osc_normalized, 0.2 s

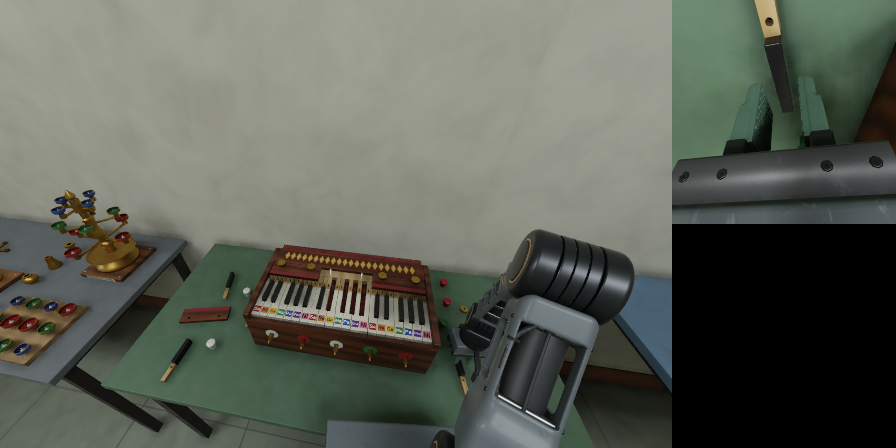R 369 -176 48, 0 0 -100, 3 100 0, 26. Base. Camera 26 170 792, 78 4 -62, 5 -100 0

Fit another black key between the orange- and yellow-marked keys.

[-0.030, 0.002, -0.077, 0.000, 0.000, 0.000, 0.44, 0.000, 0.000, 0.000]
